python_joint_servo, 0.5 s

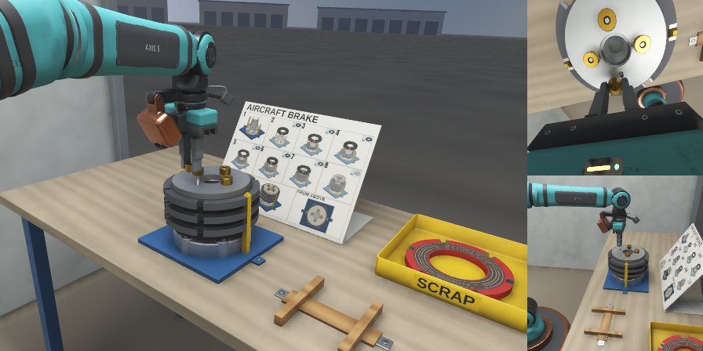R joints 3 -5 100 1 84 -156, 609 -29 201, 0 1 -100, -46 -89 -1, 23. Camera -147 -336 482, 92 18 -35, 21 -98 4
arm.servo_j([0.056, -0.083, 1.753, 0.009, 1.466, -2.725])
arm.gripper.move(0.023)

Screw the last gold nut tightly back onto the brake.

arm.servo_j([0.080, -0.081, 1.767, 0.001, 1.456, -2.899])
arm.gripper.move(0.000)
